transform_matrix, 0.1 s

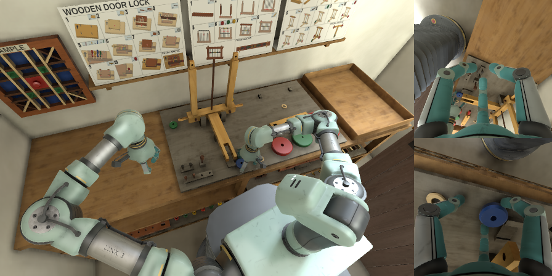R 389 -203 835, 0 0 -100, 42 91 0, 72, tips 0 -46 147, 35 25 146, -35 25 146. L 474 233 1074, 0 0 -100, 71 71 0, 27, tips 0 22 146, 19 -11 146, -19 -11 146. Base. Camera 58 215 1780, 49 -28 -83, -47 -88 2
right matrix: -0.907 0.422 -0.001 0.389 0.422 0.907 0.002 -0.203 0.002 0.001 -1.000 0.835; gripper: 0.072; thumb: 0.000 -0.046 0.147; index: 0.035 0.025 0.146; middle: -0.035 0.025 0.146
left matrix: -0.708 0.706 -0.002 0.474 0.706 0.708 0.000 0.233 0.002 -0.001 -1.000 1.074; gripper: 0.027; thumb: 0.000 0.022 0.146; index: 0.019 -0.011 0.146; middle: -0.019 -0.011 0.146
base: 0.000 0.000 0.000

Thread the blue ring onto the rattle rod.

right matrix: -0.907 0.422 -0.001 0.389 0.422 0.907 0.002 -0.203 0.001 0.002 -1.000 0.836; index: 0.036 0.024 0.147; middle: -0.036 0.024 0.146
left matrix: -0.708 0.706 -0.003 0.474 0.706 0.708 0.000 0.233 0.002 -0.002 -1.000 1.074; index: 0.018 -0.010 0.146; middle: -0.018 -0.010 0.146
